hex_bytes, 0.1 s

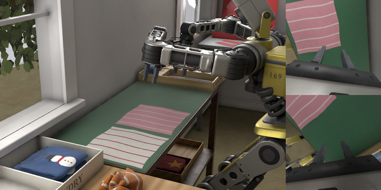R 182 542 1827, -18 97 -15, -65 0 76, 48. L 35 542 1702, -19 97 -15, -65 -1 76, 49. Base. Camera 678, 0 34 94, 100 -1 0

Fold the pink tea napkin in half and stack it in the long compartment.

8008008008008008008FC8008008008008008008E68008008BA
